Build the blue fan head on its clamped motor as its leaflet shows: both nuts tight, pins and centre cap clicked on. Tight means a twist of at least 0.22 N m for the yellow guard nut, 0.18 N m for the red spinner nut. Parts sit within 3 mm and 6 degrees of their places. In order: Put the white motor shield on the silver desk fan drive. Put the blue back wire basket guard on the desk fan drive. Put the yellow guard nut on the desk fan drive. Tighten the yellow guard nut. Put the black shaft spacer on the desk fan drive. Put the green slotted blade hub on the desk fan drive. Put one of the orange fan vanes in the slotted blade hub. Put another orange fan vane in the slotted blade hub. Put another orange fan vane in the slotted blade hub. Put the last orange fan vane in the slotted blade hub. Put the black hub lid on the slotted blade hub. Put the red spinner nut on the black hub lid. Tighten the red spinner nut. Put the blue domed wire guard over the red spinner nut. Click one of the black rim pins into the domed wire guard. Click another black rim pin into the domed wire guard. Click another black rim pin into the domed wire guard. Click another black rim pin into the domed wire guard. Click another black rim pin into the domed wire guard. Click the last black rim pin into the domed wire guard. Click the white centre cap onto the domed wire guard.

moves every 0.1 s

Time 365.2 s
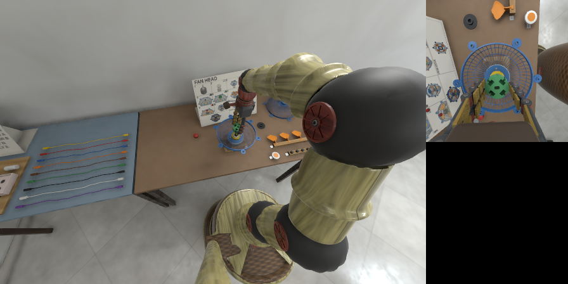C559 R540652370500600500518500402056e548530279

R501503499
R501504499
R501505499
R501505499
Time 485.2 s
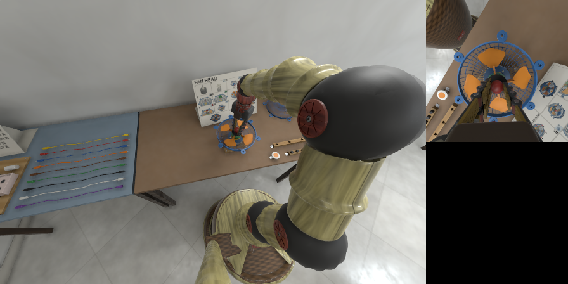C559 R539656370500600500429500570029e548531282

R501498499500555500500
R501498499500555500500
R501498499500555500500
R501498499500555500500
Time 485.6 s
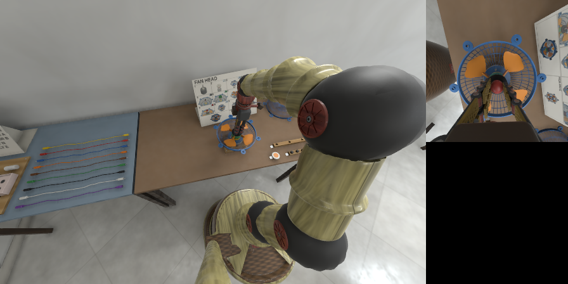C559 R539656370500600500497500600029e548531281

R501498499500555500500
R501498499500555500500
R501498499500555501500
R501498498500555500500
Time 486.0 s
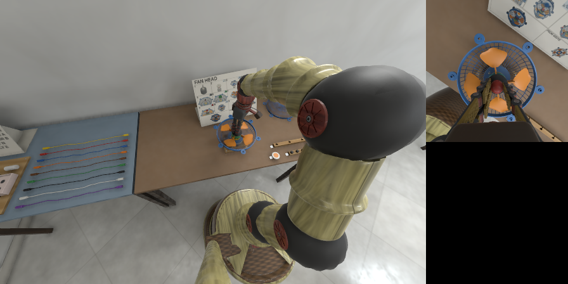C559 R539656370500600500559500581029e548531281

R501498498500555500500
R501498498500555501500
R501498498500555501500
R500498498500555501500
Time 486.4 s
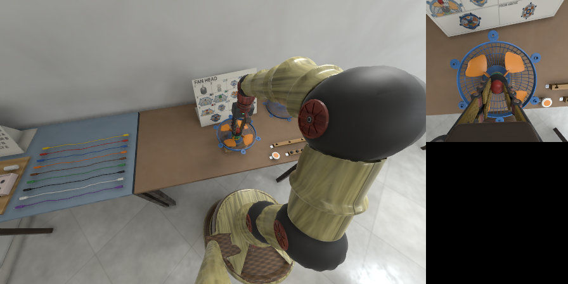C559 R540656369500600500600500508029e548531281

R500498498500555501500
R500498498500555501500
R500498498500555501500
R500498498500555501500
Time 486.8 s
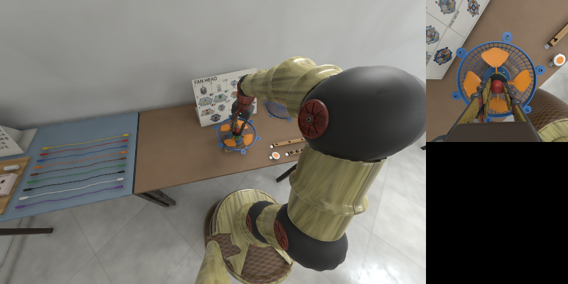C559 R539656369501600500578499437029e548531281

R500498498500555501500
R500498499500555501500
R500498499500556501500
R500498499500556501500
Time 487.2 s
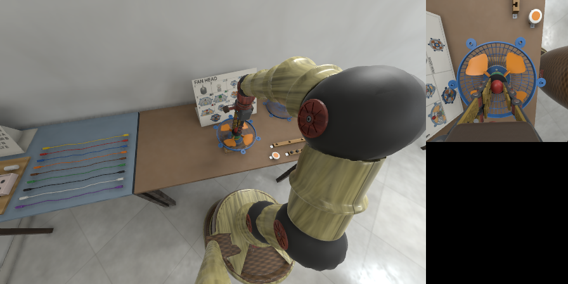C559 R540657370500600500513500401029e548531281

R500498499500555501500
R500498499500547501500
R500498499500533501500
R500498499500522501500
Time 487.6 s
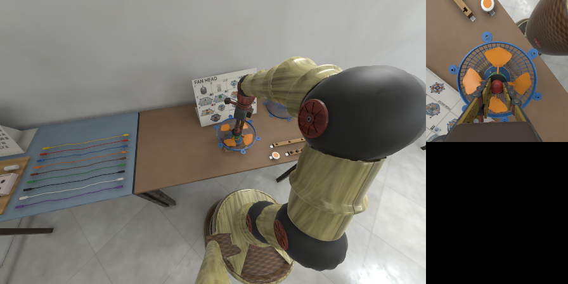C559 R540657370500600500452500413029e548531281

R500498499500517501500
R500498499500517501500
R500498499500517500500
R500498499500517500500
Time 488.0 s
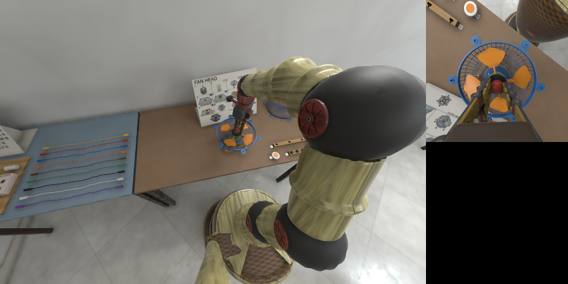C559 R539657370500600500435500424029e548531281

R500498499500517501500
R500498499500513501500
R500498499500508500500
hold
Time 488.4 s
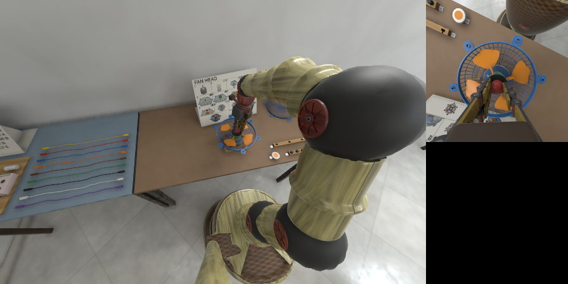C559 R539657369500600500422500438029e547531281

hold
hold
R500498499500501501512
hold
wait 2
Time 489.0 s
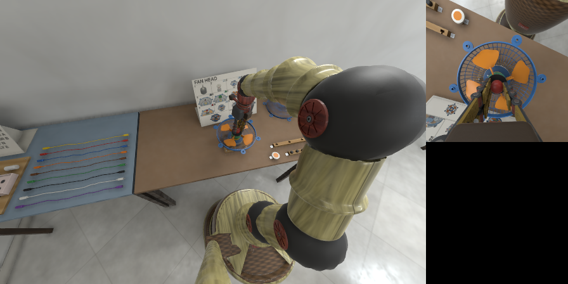C559 R539657369500600500421500439030e548531281

hold
R501499500501500500500
hold
R501499499
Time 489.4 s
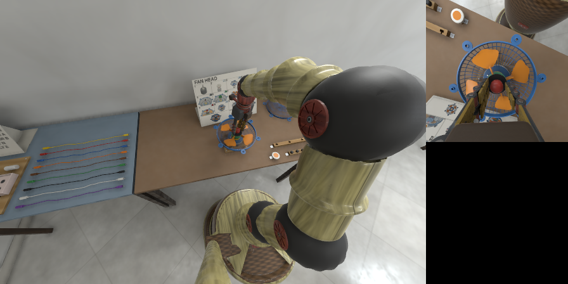C559 R539657370500600500421500439041e548531281

hold
hold
R501492499
R502485500
R505477501
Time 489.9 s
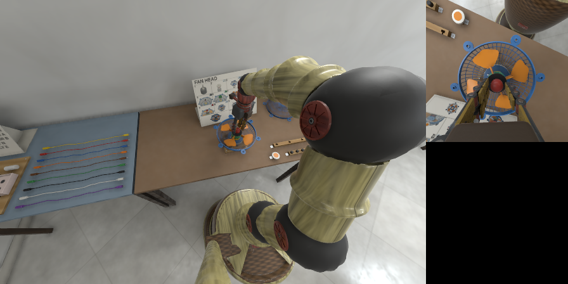C559 R539654370500600500421500439041e548530280

R510475504500499500515
R523479512500497500500
R537487521499495500500
R550495531499493500500
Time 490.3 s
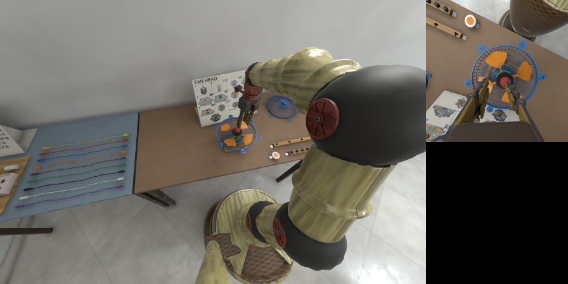C559 R548646375500600500423500436043e550530281

R557499537500492500500
R559502540501490499500
R559503540501489499500
R557505541501488499500
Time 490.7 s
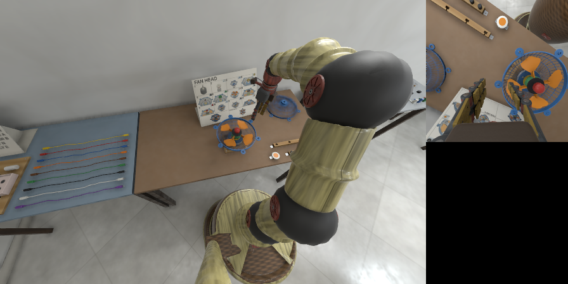C559 R570647390499600500432499427056e556534296

R556507542501488499500
R555509544501487499500
R554510545501487499500
R553511545501487499500
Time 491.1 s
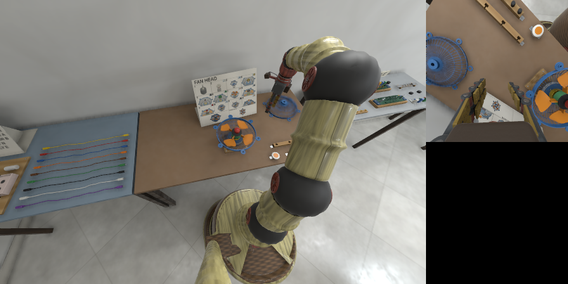C559 R592651407499600499446499416056e566543313

R552512545501488498500
R550513546501488498500
R549514546501489499500
R547515545502490499500
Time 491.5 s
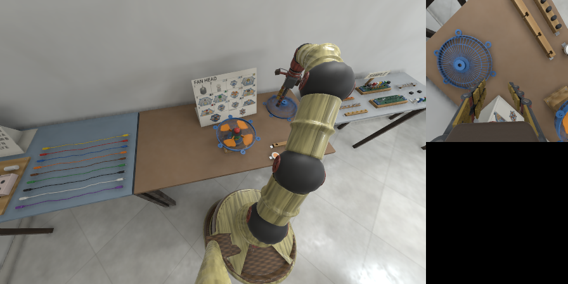C559 R612656425499600499460498408056e577559331

R545516544502492499500
R539517540501494499500
R534519537501496499500
R527519530501497499500e520570533
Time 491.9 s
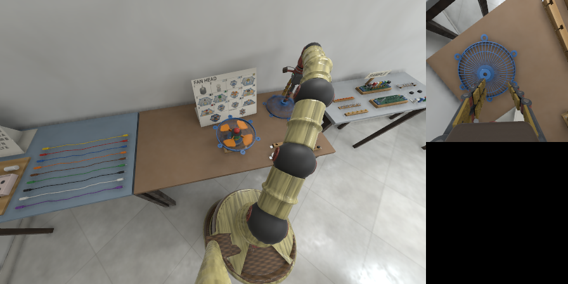C559 R629664441499600499468498405056e588582346

R520518522e515563525
R511516512e509548517
R504513505e504531511
R500510501e501520506
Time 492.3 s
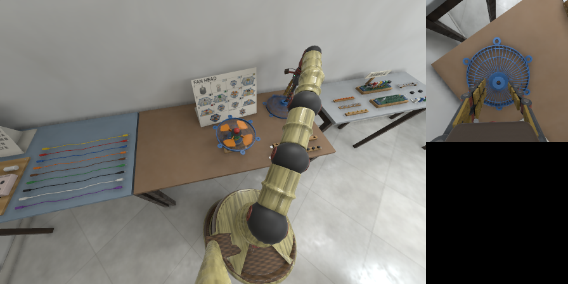C559 R635671448499600499470499405056e592598352

R498507499e501515505
Re500513503
hold
hold
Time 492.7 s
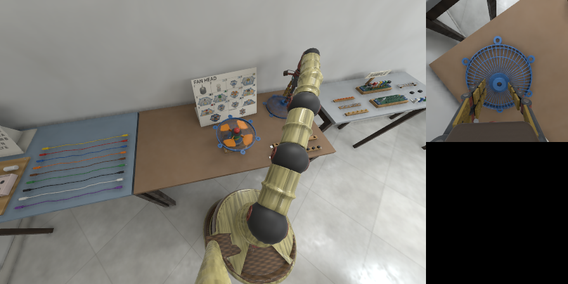C559 R635673448500600500470499405056e592599352

hold
hold
R498499497
R496499496
hold
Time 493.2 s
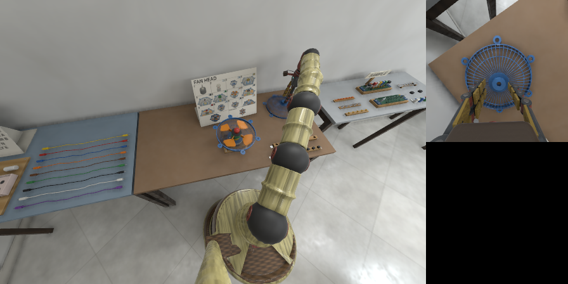C559 R634673448499600499470499405056e592598352

hold
hold
hold
hold
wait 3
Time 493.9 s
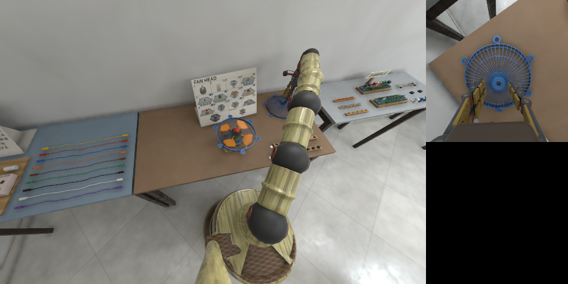C559 R634673448500600499470499405056e592598352

R499502496
R498506494
R498509494501501499500
R498509495
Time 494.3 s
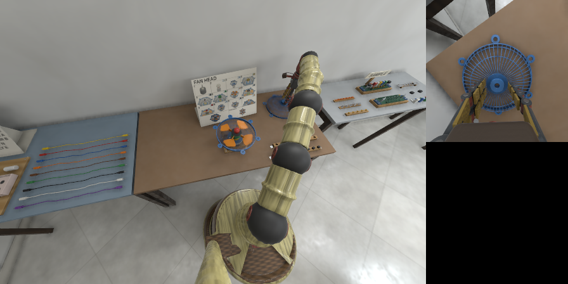C559 R634676447500600500469500405056e591596351

R499505497
R499504498
hold
hold
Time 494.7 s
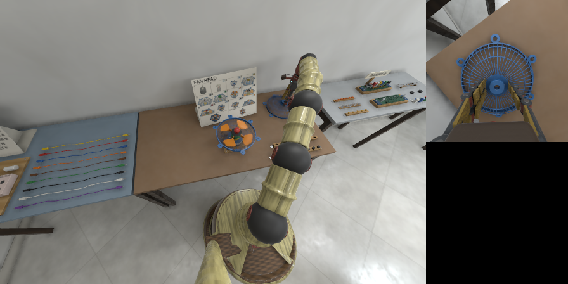C559 R634678447500600500469500405056e591596351

R499497498500500500460
R499498498500500500460
R499498498500500500460
hold
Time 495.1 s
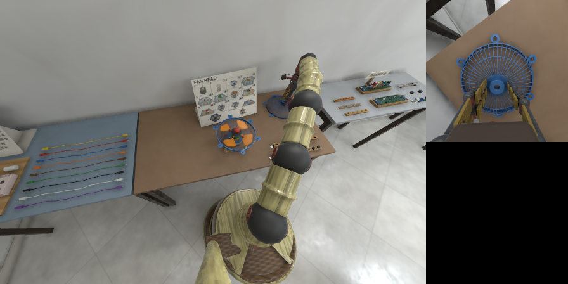C559 R634678447500600500469500405047e591596351

R499498498500500500460
R499498498500500500460
R499498498500500500464
hold
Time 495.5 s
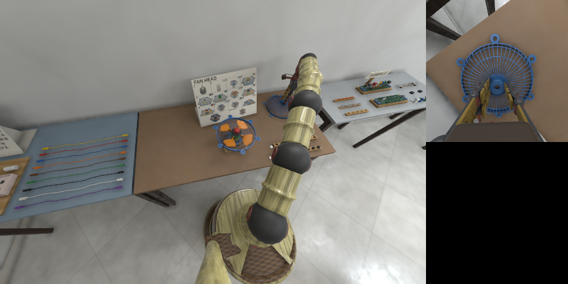C559 R634678447500600500469500405036e591596351

hold
hold
hold
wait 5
R499491499
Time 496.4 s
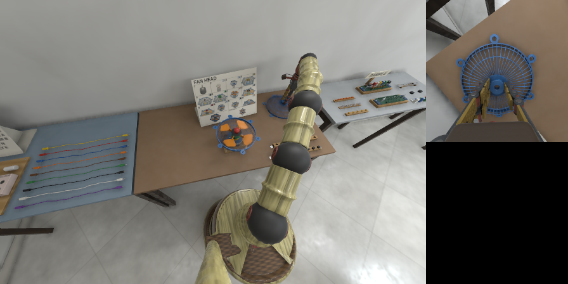C559 R634678447500600500469500405035e591596351

R498483498
R495468495
R491457489
R482450480
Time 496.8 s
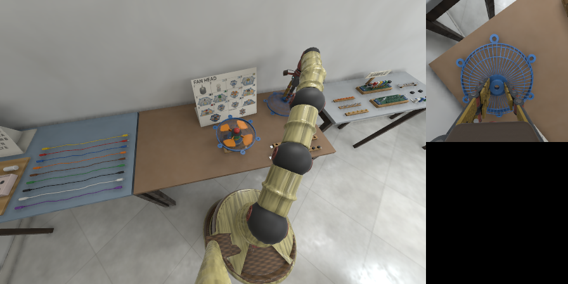C559 R633668445500600500469500405035e590590348

R474451471
R466455464
R461459460
R456464457
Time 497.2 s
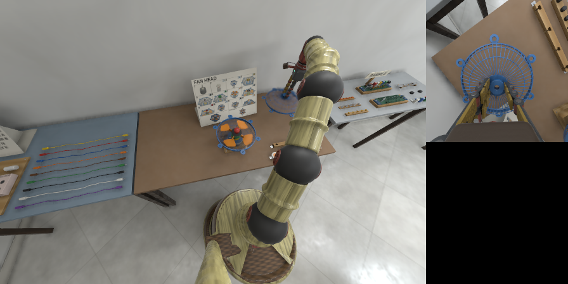C559 R621651433501600501469501405035e581566335

R453467455
R451470453e472457460
R449474453e472461459
R447477453e473466459
